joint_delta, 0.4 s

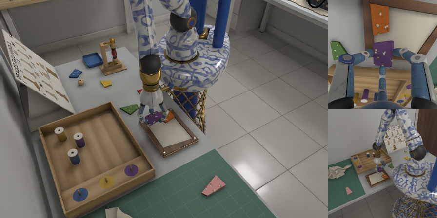R joints 37 33 33 133 -45 24 12, 390 -39 73, 1 0 -100, 92 39 1, 51, tips 0 -32 147, 31 18 147, -28 17 147. Torso joints 579. Base. Camera 1060 195 808, -69 -19 -70, -27 96 0

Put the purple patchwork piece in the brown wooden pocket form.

R466536471495460482501485t500504499i495496499m504497499
